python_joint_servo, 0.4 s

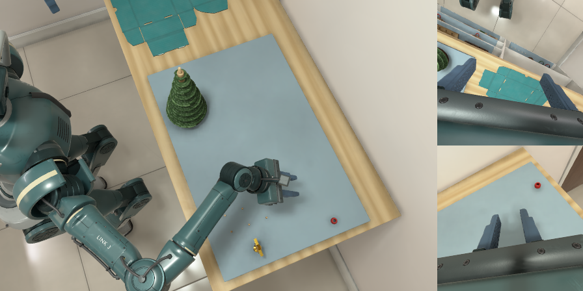R joints 119 77 -116 97 -125 62 61, 555 -534 122, 65 -40 -65, -53 -85 0, 34. L joints 160 46 -110 102 -36 111 -121, 288 209 345, 0 0 -100, 0 100 0, 110. Torso joints 260. Base. Camera 259 -613 1116, 19 27 -94, 82 -58 0
right.servo_j([2.074, 1.348, -2.030, 1.696, -2.190, 1.078, 1.063])
right.gripper.move(0.034)
left.servo_j([2.793, 0.795, -1.916, 1.787, -0.630, 1.941, -2.116])
left.gripper.move(0.110)
torso.move(0.260)
base.move(0.000, 0.000, 0.000)

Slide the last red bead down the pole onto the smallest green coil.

right.servo_j([1.960, 1.244, -2.096, 1.292, -2.045, 0.777, 0.884])
left.servo_j([2.793, 0.793, -1.915, 1.783, -0.629, 1.944, -2.117])
torso.move(0.259)
